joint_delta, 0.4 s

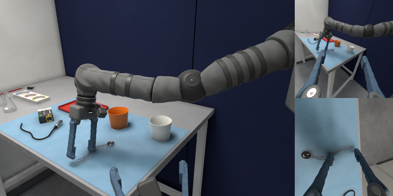R joints 64 -18 35 39 11 -111 55, 730 -106 29, 11 23 -97, 40 88 26, 74. L joints 1 31 1 115 -94 78 -84, 455 137 167, 27 -96 -7, -96 -27 2, 124. Camera 399 485 464, 15 -92 -36, -99 -16 -1

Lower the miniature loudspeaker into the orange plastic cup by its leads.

R498503497493499510497500
